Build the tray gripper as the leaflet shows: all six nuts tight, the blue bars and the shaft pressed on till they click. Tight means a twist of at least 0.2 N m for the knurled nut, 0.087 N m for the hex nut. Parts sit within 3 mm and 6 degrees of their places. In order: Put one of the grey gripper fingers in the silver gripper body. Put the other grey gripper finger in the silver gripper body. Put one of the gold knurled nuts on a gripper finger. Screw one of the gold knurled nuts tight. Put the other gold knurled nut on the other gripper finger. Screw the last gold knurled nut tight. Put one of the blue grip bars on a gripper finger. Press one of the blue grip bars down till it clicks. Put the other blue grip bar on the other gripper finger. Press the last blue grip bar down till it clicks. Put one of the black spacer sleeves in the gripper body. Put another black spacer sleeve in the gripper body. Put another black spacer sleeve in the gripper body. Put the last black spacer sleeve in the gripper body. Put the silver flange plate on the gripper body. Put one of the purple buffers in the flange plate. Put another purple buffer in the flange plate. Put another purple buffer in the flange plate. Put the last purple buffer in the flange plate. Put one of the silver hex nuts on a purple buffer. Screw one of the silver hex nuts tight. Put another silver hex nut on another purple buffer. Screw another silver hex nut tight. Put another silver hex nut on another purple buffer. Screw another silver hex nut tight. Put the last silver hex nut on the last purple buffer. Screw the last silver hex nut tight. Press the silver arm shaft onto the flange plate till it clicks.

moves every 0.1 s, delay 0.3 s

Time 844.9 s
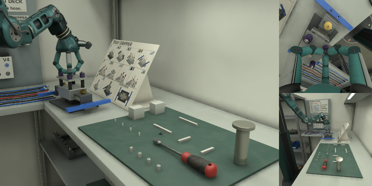C515 R429551525500600500433500426013t500485637i513507636m487507636e401506449

R500500499500490500500
hold
hold
hold
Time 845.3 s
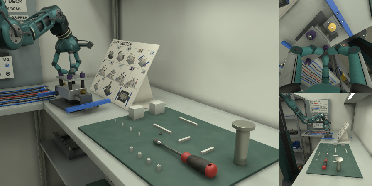C515 R429551525500600500452500412013t500485637i513507636m487507636e403507448

Rt500505500i496498500m504498500
hold
Rt500505500i496498500m504498500
Rt500505500i499500500m504497500
Rt500501498i498499498m502499498
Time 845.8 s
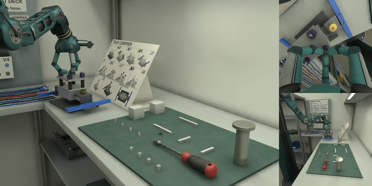C515 R429551525500600500455500411012t500486637i512507636m488507636e403507447

R500501500500504501500t500503497i495497496m504497496
R500502500500523501500
R500501500499544500500t500502499i496498498
R500501500499556500500t500502499
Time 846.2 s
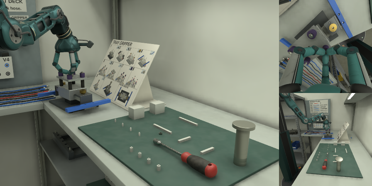C515 R429551525500600500455500411005t500490637i510506637m491505637e403507447

R500501500499559499500i496498497
R499501500499559499500
R499501500499558499500
R500501500500559500500
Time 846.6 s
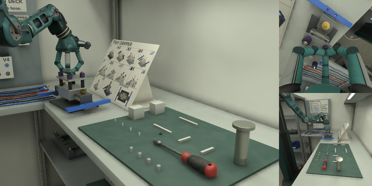C515 R429551525499600500416499445005t500490636i510506636m491505636e401505452

R500501501499558500500
R500501501499554500500
R500501501499549500500
R500501501499537500500
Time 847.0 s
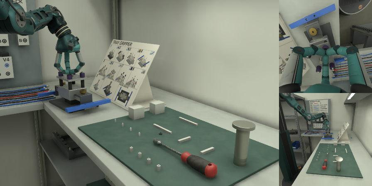C515 R429551525499600501403499526005t500490636i510506636m491505636e401495464

R500501501499519500500
hold
hold
hold
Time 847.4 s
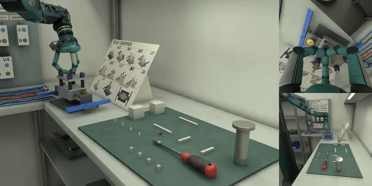C515 R429551525500600500441500581005t500490636i510506636m491505636e405478477

Rt500501500i498499499m502499499
R500501501501498501500t500499500i499500500m501500500
R500501501501492501500i501501500m499501500
R500501501500485501500t500498500i502501500m498501500
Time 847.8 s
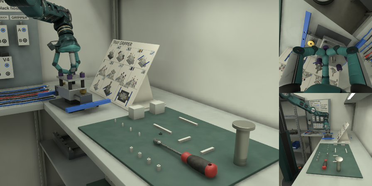C515 R429551525500600499446501584005t500490636i510506636m491505636e406476478

R499501500500481500500t500497500i503502500m497502500
R499500500500480500500
R500500500500480500500t500498500i501501500m498501500
R500500500500480500500
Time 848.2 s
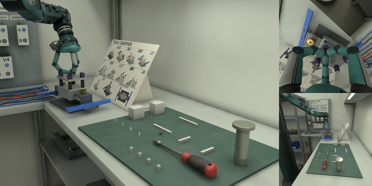C515 R429551525499600499435500576008t500488636i511506636m490506636e405480476

R500500500500481500500t500499500
R500500500501481500500
R500500500501481500500
R500500500500480500500
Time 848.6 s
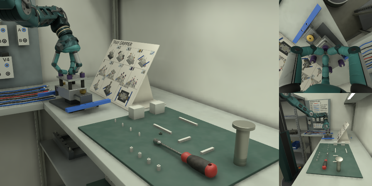C515 R429551525500600499416500554012t500486636i513507636m488507636e403487471

R500500500500481500500
R500500500500481500500
R500500500500481500500
R500500500501481500500
